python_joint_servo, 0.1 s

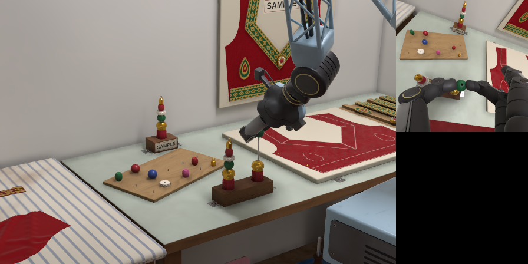R joints -4 43 -30 125 -32 -37 109, 737 -228 159, 71 -15 -69, 0 -98 21, 16, tips 0 -23 157, 30 96 176, 0 16 160, -30 95 176. Torso joints 577. Camera -307 873 696, 71 -62 -34, -66 -76 0
arm.servo_j([-0.075, 0.752, -0.524, 2.183, -0.550, -0.653, 1.911])
arm.gripper.move(0.016)
arm.move_thumb(0.000, -0.023, 0.157)
arm.move_index(0.030, 0.096, 0.176)
arm.move_middle(0.000, 0.016, 0.160)
arm.move_ring(-0.030, 0.095, 0.176)
torso.move(0.577)

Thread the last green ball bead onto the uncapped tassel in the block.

arm.servo_j([-0.074, 0.760, -0.523, 2.182, -0.545, -0.659, 1.908])
arm.gripper.move(0.001)
arm.move_thumb(0.000, -0.016, 0.154)
arm.move_index(0.030, 0.095, 0.176)
arm.move_middle(0.000, 0.006, 0.155)
arm.move_ring(-0.030, 0.095, 0.177)
